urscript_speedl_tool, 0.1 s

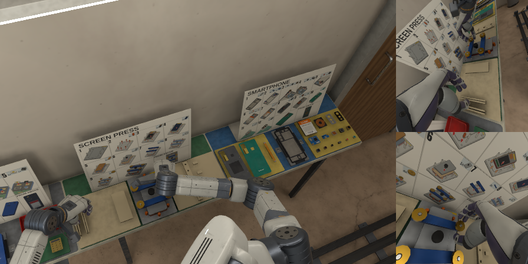R -34 1331 579, 1 100 0, -12 0 99, 37, tips 15 20 124, 24 73 125, 6 73 125, -10 40 66, -21 39 60. L -294 1286 407, 0 100 0, -52 0 -85, 26, tips 15 -26 124, 24 -68 125, 7 -67 125, -10 -41 66, -21 -39 59. Base. Camera 1404, 7 86 51, 100 -8 0

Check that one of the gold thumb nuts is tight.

speedl(in_tool([0.064, -0.045, -0.007, -0.01, 0.03, -1.29]), a=5) # right
rq_move(157) # right
set_thumb([0.000, 0.000, 0.000]) # right
set_index([0.000, 0.000, 0.000]) # right
set_middle([0.000, 0.000, 0.000]) # right
set_ring([0.000, 0.000, 0.000]) # right
set_little([0.000, 0.000, 0.000]) # right
speedl(in_tool([0.000, 0.000, 0.000, 0.00, 0.00, 0.00]), a=5) # left
rq_move(186) # left
set_thumb([0.000, 0.000, 0.000]) # left
set_index([0.000, 0.000, 0.000]) # left
set_middle([0.000, 0.000, 0.000]) # left
set_ring([0.000, 0.000, 0.000]) # left
set_little([0.000, 0.000, 0.000]) # left
set_base([0.000, 0.000, 0.00])
